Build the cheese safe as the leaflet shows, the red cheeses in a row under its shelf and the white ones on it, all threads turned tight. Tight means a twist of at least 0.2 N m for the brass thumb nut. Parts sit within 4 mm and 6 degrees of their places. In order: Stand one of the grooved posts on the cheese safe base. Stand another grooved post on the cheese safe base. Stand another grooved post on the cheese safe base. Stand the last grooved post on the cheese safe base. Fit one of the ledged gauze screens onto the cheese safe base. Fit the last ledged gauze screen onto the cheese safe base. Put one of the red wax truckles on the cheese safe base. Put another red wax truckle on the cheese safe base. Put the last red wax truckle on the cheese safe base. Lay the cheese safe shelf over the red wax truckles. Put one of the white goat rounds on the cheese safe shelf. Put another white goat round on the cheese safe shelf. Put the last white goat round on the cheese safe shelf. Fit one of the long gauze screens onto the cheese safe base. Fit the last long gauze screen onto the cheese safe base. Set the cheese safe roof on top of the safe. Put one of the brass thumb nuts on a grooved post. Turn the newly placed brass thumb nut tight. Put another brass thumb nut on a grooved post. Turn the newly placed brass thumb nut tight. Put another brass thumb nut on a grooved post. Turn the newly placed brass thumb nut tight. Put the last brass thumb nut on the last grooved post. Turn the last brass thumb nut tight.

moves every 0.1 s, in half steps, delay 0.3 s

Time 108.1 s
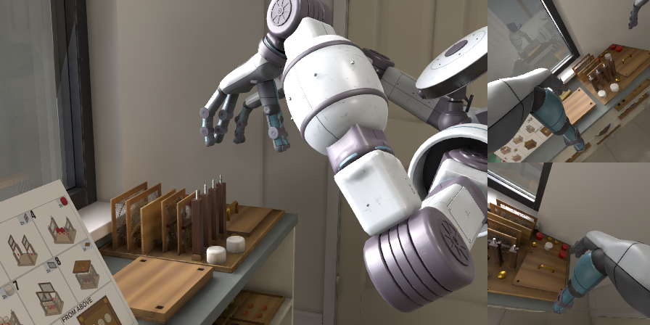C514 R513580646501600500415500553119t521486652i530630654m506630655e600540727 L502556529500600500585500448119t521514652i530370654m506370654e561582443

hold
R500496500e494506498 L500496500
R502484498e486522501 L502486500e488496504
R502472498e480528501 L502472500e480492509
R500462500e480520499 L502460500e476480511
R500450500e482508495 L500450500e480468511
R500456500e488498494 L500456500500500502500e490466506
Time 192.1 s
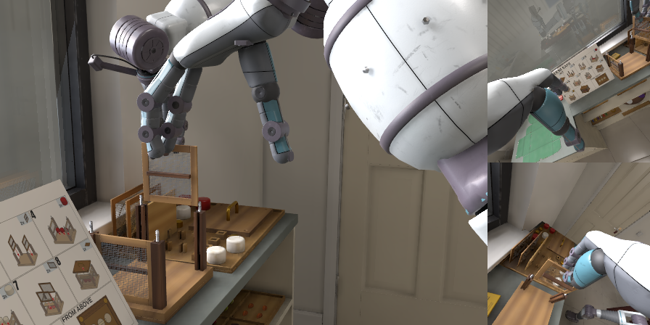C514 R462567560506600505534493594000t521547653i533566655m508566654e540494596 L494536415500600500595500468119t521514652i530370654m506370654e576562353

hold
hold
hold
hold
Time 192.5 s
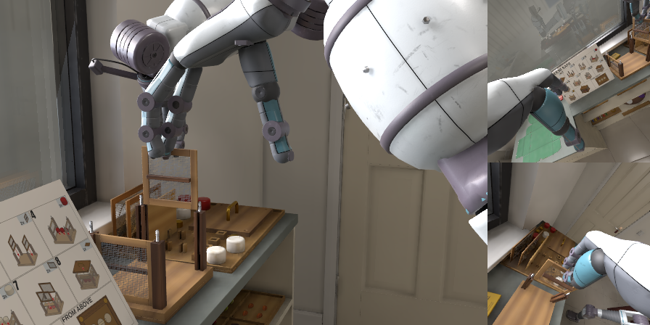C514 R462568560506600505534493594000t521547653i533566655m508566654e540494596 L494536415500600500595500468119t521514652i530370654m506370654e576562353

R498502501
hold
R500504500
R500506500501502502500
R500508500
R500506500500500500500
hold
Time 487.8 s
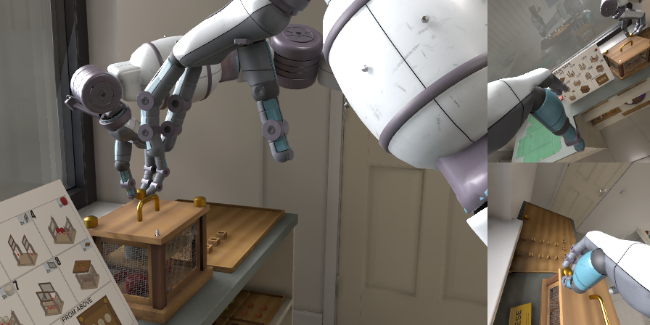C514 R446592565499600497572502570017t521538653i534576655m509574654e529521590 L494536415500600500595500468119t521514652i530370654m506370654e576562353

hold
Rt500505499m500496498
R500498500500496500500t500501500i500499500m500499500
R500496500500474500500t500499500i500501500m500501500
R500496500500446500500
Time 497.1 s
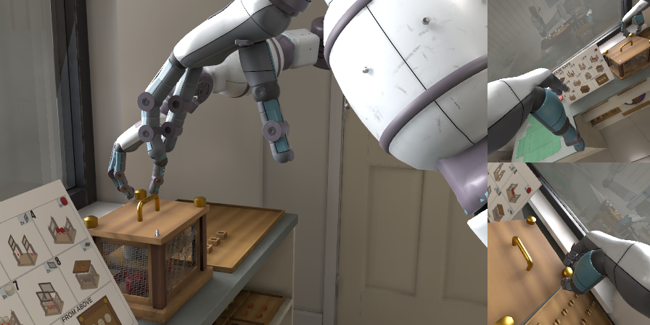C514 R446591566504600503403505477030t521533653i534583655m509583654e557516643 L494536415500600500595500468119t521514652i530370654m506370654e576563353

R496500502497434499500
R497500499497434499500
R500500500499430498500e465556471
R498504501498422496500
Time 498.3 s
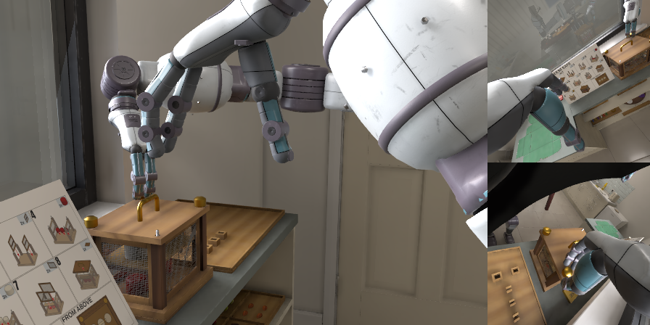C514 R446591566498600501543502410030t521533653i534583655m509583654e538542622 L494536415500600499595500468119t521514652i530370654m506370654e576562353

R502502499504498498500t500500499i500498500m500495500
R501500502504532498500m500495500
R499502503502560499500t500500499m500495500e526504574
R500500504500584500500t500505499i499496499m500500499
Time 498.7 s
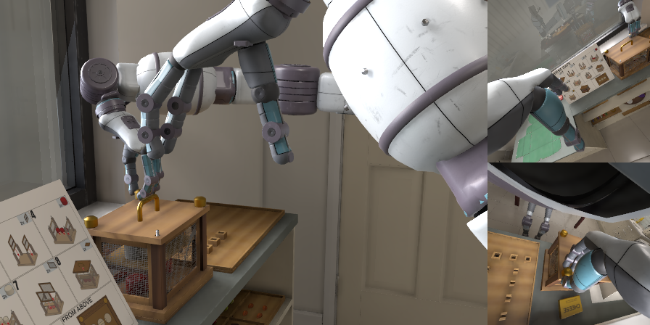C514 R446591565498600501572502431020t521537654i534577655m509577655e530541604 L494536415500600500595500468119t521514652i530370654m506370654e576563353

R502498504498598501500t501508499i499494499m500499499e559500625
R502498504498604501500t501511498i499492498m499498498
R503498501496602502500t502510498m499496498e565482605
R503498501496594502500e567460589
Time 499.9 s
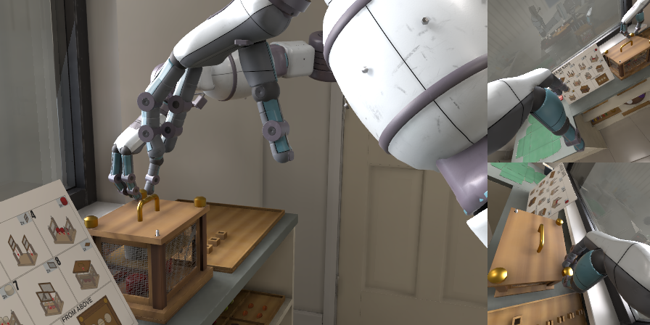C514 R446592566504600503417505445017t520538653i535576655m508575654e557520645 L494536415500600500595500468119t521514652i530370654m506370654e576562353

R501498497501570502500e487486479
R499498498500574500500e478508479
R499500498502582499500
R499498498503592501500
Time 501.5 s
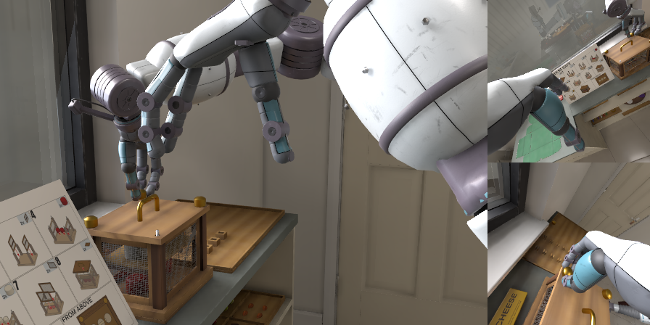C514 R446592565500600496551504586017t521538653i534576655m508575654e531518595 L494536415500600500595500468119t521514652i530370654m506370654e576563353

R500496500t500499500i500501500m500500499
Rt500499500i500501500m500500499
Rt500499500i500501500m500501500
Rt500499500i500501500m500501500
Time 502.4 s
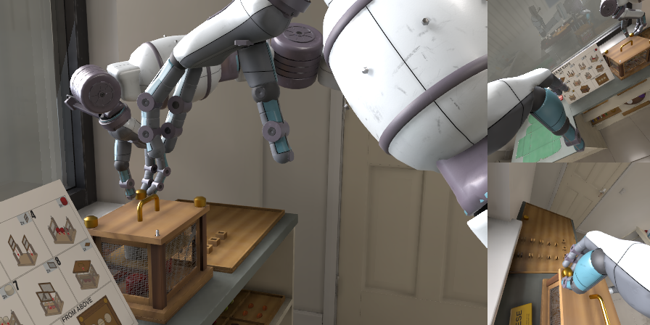C514 R446591565499600498572502569028t521533653i534581655m508581654e529521589 L494536415500600500595500468119t521514652i530370654m506370654e576563353

R500500500500478500500
R500498500500452500500
R500496500500426500500
R502498499500406500500
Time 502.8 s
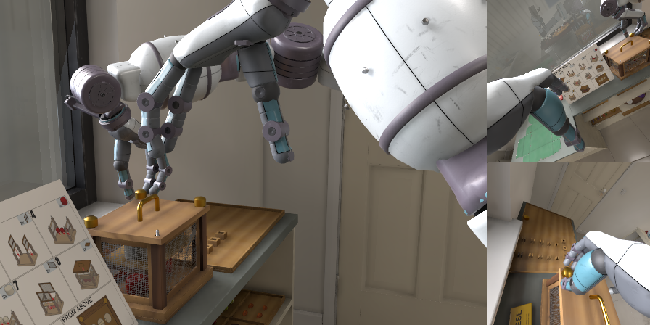C514 R446592565500600498567502574031t521532653i534583654m508584654e529520590 L494536415500600500595500468119t521514652i530370654m506370654e576563353

R503498501498398501500
R503500501498396501500
R501498502498396501500
R500500500498396501500e549480594
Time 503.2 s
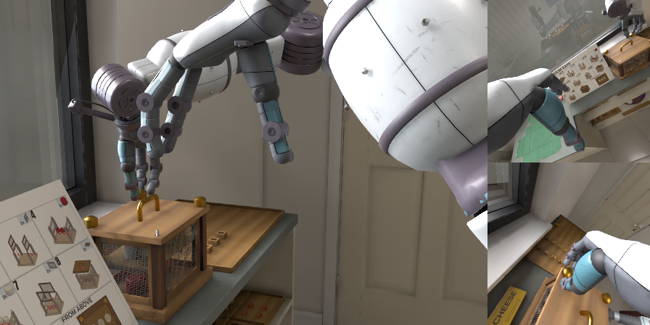C514 R446591565502600497510503599031t521532653i534583654m508584654e535512602 L494536415500600500595500468119t521514652i530370654m506370654e576563353

R500500500498396501500
R501500502498396501500e554498595
R501500502496396502500
R501500502496398502500e551524589
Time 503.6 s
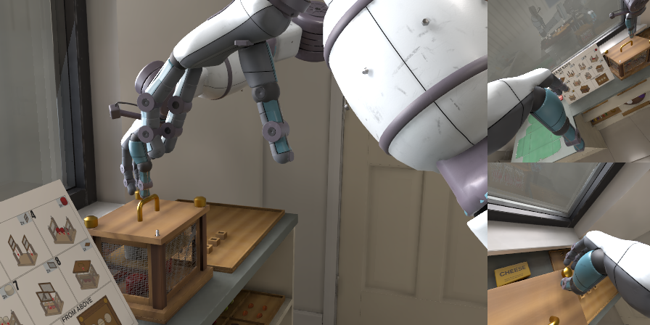C514 R446591566504600499445503584031t521532653i534583654m508584654e542508616 L494536415500600500595500468119t521514652i530370654m506370654e576563353

R501500502496406502500
R499500503496416502500e533536560
R496500502496422500500
R498500501496428500500
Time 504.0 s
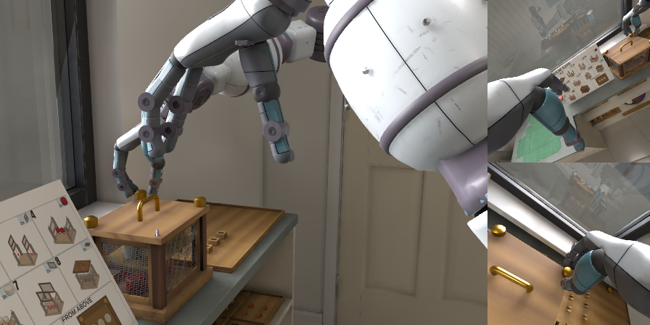C514 R446591566505600502403504523031t521532653i534583654m508584654e552510634 L494536415500600500595500468119t521514652i530370654m506370654e576563353

R499504503496432500500e506550526
R497502503496432500500
R496500502497434499500e494550507
R498502501497436499500
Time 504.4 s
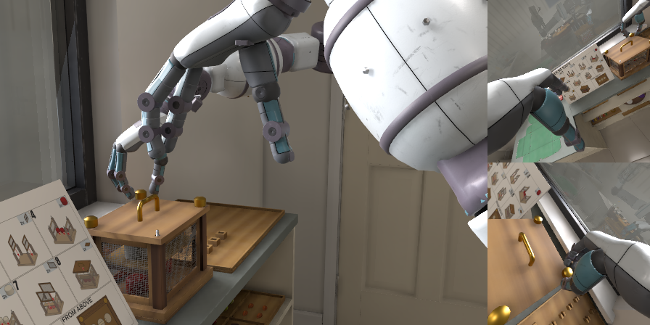C514 R446591566504600503406505467031t521532653i534583654m508584654e557518644 L494536415500600500595500468119t521514652i530370654m506370654e576563353

R497500499497436499500e480554489
R498502501499430498500
R498500501499422498500e462548459
R499502498499416498500
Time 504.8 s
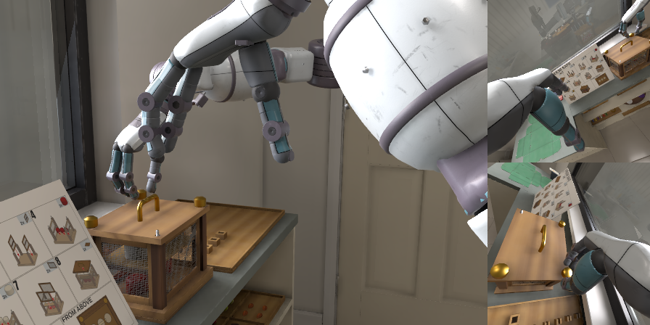C514 R446591566503600504433504426031t521532653i534583654m508584654e556529646 L494536415500600500595500468119t521514652i530370654m506370654e576562353

R499502498499408498500e436530418
R498502496501402497500
R498500496501398497500
R500502496501400497500t500503500i500498500m501499501e431496368
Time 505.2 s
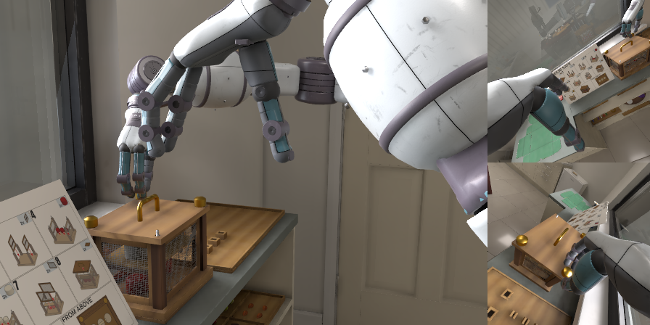C514 R446591566500600504486503401031t521532653i534583654m508584654e548539638 L494536415500600500595500468119t521514652i530370654m506370654e576562353

R500504496503414497500t500506500i500495500m501496501
R501502497504434498500
R502502499504464498500t500505500i500495500m500494500
R501500502504494498500t500500499i500495500m500494500
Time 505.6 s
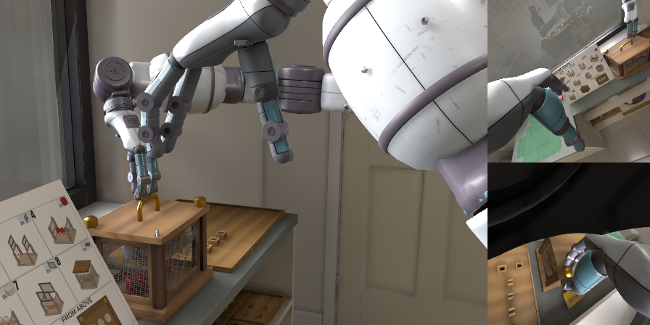C514 R445591566498600500562502421027t521535653i534582655m509583655e532541610 L494536415500600499595500468119t521514652i530370654m506370654e576562353

R501500502504528498500t500500499i500495500m500494499
R501502502502558499500i500500499m500494500e526502574
R500500504500582500500t500505499i500499499m500499499
R500500504500598500500t501509498i499498499m499498498e558500621
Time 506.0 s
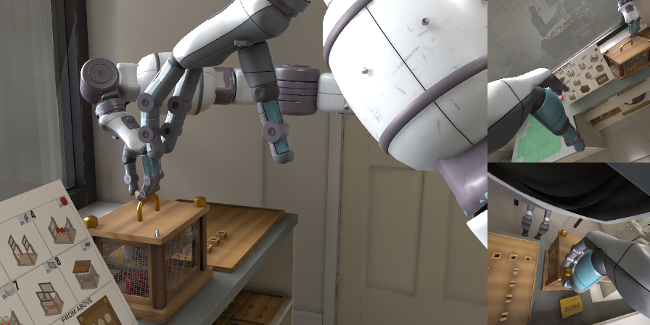C514 R445592565498600502568503426020t521536653i534577655m509576655e531542606 L494536415500600500595500468119t521514652i530370654m506370654e576563353

R500500504498604501500t501512498i499495499m499497497
R502498504496602502500t502510498m499496498e566486609
R503498501496596502500e562462589
R502500499496588502500t502508498i499494498e556446568
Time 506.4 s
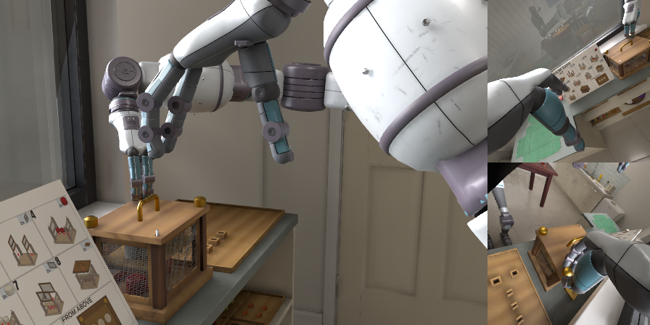C514 R445592566500600505517505402018t521538653i534577654m509576654e538542623 L494536415500600500595500468119t521514652i530370654m506370654e576563353

R502500499497582503500
R502498499497576503500
R502498499497570503500e529434518 Le500498500
R502498499498568501500
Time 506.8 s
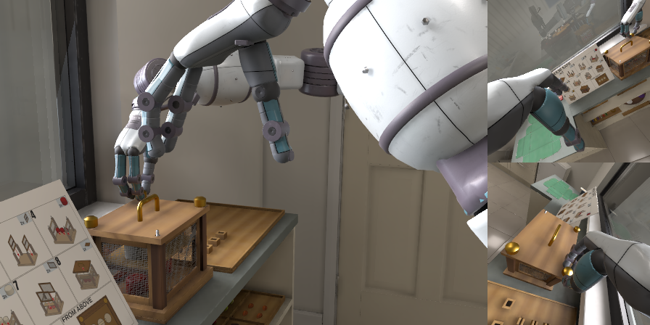C514 R446592566503600505445506417017t521539653i534577654m509576654e553531643 L494536415500600500595500468119t521514652i530370654m506370654e576563353

R502498499498566501500
R501498497501566502500e508422477
R502498499501568502500e499434470
R501500497500570500500e490484480
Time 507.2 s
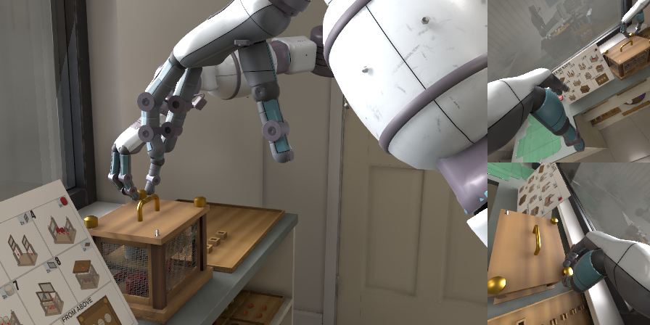C514 R446592566505600502414505449017t520539653i534577654m508576654e557521645 L494536415500600500595500468119t521514652i530370654m506370654e576562353

R499500498500574500500e481530490
R499500498503582501500e469546482
R499500498503594501500
R497500499502602499500
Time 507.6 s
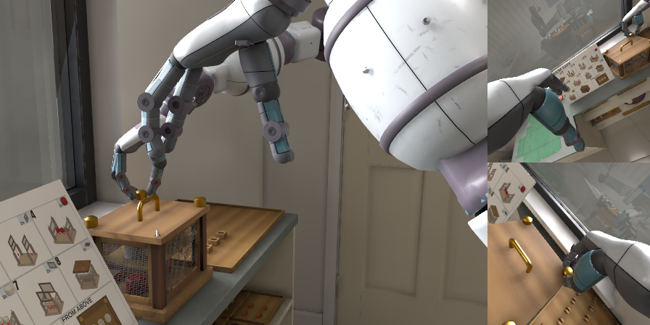C514 R446592566505600500400505497017t520539653i534577654m508576654e557510641 L494536415500600500595500468119t521514652i530370654m506370654e576562353

R498500496502606499500e445488412
R499500498504606498500
R499500498504606498500e446496399
R499500498504606498500e448500394
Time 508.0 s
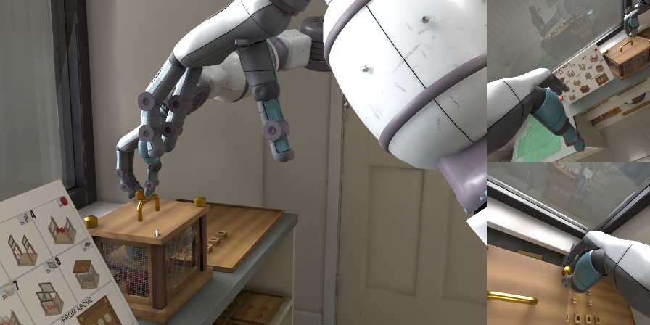C514 R446592566504600497428505569017t521539653i534577654m508575654e546515628 L494536415500600500595500468119t521514652i530370654m506370654e576562353

R497498499504606498500
R497500499504606498500e457528405
R497500499504606498500t503509498e464508396
R499500498503600497500e473512407
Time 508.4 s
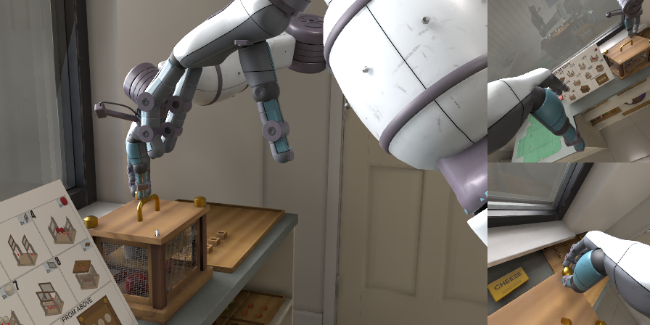C514 R446592566502600496487504599017t521539653i534577654m508575654e538515614 L494536415500600499595500468119t521514652i530370654m506370654e576562353

R499498498502584499500
R498498501502558499500t502505499i499497499m500498499e486516454 Le500500500
R501500502501528497500t499500500i500499500m500499500
R500496500t499499500i500501500m500501500
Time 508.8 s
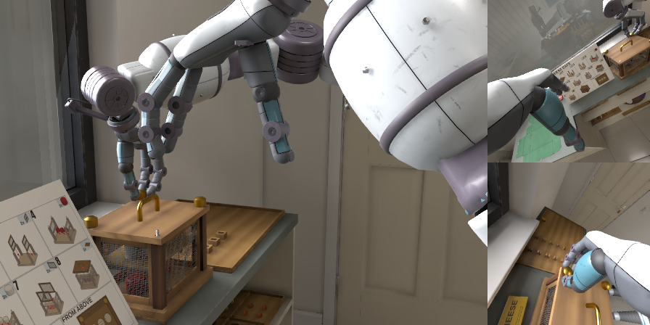C514 R446592565499600497563503578017t521539653i534578654m508576654e530521592 L494536415500600500595500468119t521514652i530370654m506370654e576562353

hold
Rt500499500i500501500m500501500
Rt500499500m500501500
Rt500496500i500504500m500505500
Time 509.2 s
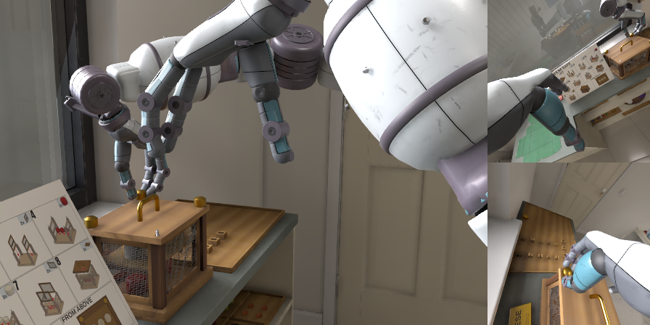C514 R446592565500600497572502570020t520537653i534578654m508576654e529521588 L494536415500600500595500468119t521514652i530370654m506370654e576562353

Rm500505500
Ri500502500m500505500
Rt501499500i500501500
R500498500500478500500
R500496500500450500500
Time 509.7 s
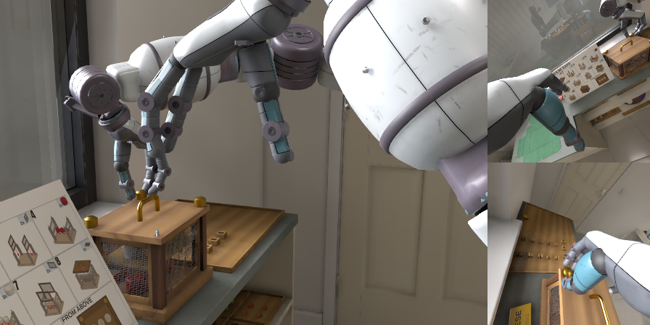C514 R446592565500600498572502570028t520534653i534582654m508581654e529521588 L494536415500600500595500468119t521514652i530370654m506370654e576562353

R501496502499426503500i500501500
R503496501499408503500
R503498501500398500500
R501498502500396500500m501500500
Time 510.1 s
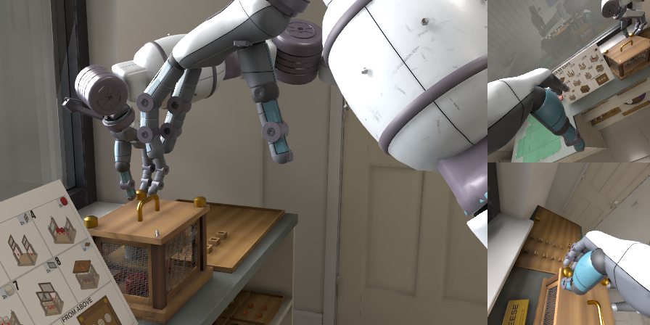C514 R445591565501600497546502589029t521533653i534583654m508583654e531516594 L494536415500600500595500468119t521514652i530370654m506370654e576562353

R501500502498396501500
R500500500498394501500e550480596
R501500502498394501500
R501498502496396502500e554498597
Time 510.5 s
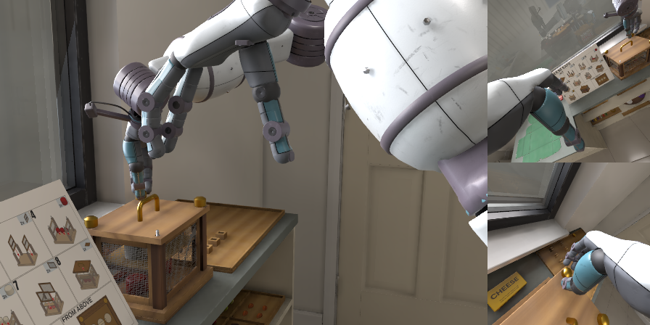C514 R446591566503600498481503598029t521533653i534583654m509583654e537510606 L494536415500600500595500468119t521514652i530370654m506370654e576562353

R501498502496398502500
R501500502496400502500e551522587
R501502502496406502500
R499500503496416502500
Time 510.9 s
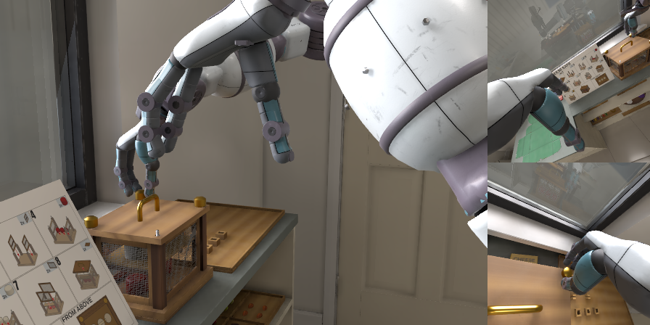C514 R446591566505600500418504556029t521533653i534583654m509583654e547508626 L494536415500600500595500468119t521514652i530370654m506370654e576563353

R498502501496422500500e523540545
R498502501496428500500
R496498502496432502500
R497502503497432499500e499556518
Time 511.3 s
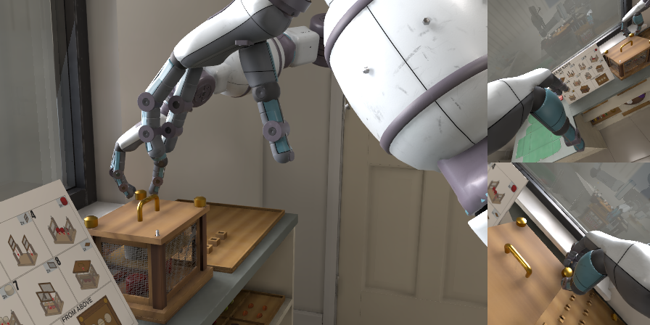C514 R446592566505600503401505486029t521533653i534583654m509583654e556516643 L494536415500600500595500468119t521514652i530370654m506370654e576563353

R497502503497434499500e494548507
R498500501497434499500
R500500500497434499500e478554488
R498502501499430498500
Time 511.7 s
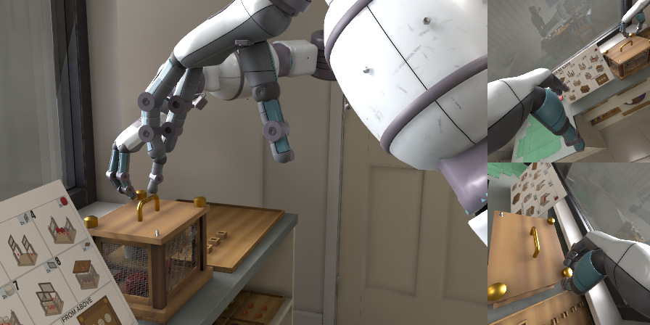C514 R446591566503600504417505444029t521533653i534583654m509583654e557523646 L494536415500600500595500468119t521514652i530370654m506370654e576562353

R498502501499424498500
R499504498499416498500e451546442
R497502499499408498500
R498500496501402497500e433516398
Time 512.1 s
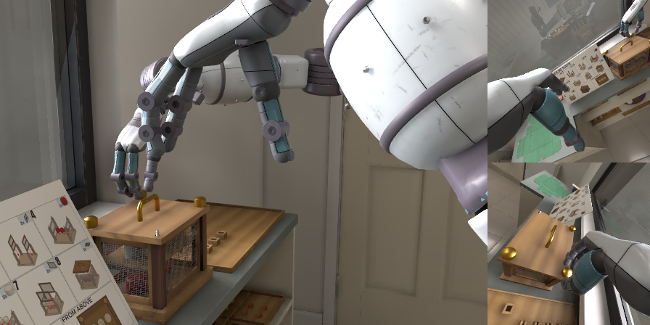C514 R446591566501600504456504410029t521533653i534583654m509583654e553534644 L494536415500600500595500468119t521514652i530370654m506370654e576562353

R498500496503398497500
R498500496503400497500t501502500i500498500m500498500e435494367
R500504496503414497500t501505500i500496500m500495500
R501504497503434497500i500496500
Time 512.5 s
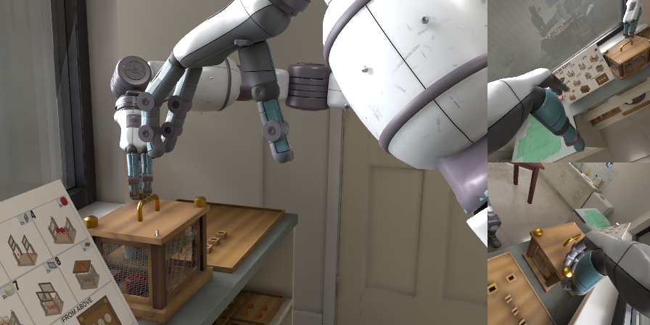C514 R446591566498600503524503403029t521533653i534583654m509583654e542542629 L494536415500600499595500468119t521514652i530370654m506370654e576562353

R502502499503464497500t500504500i500495500m500495500
R503502501503494497500t500499500i500495500m500495500
R501500502504528498500i500495500m500495500
R501502502502558499500t500501500i499500500m499500500e528502575
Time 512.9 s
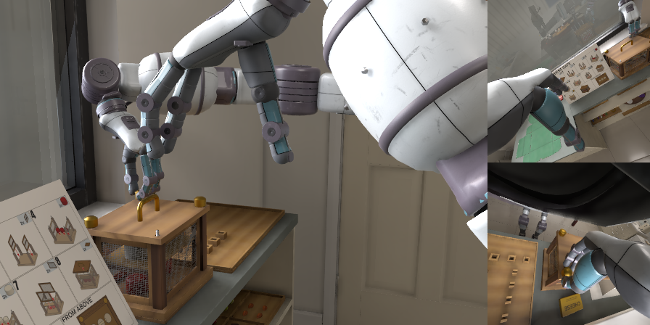C514 R445592565498600500573502432021t522537653i534579654m509578654e530541603 L494536415500600500595500468119t521514652i530370654m506370654e576562353

R502500504500582500500t501506499i499500499m499500499
R500500504498598501500t501509498i499498499m499498498e563500628
R502500504498604501500t501510498i499495499m500496498
R503498501496602502500e569488612
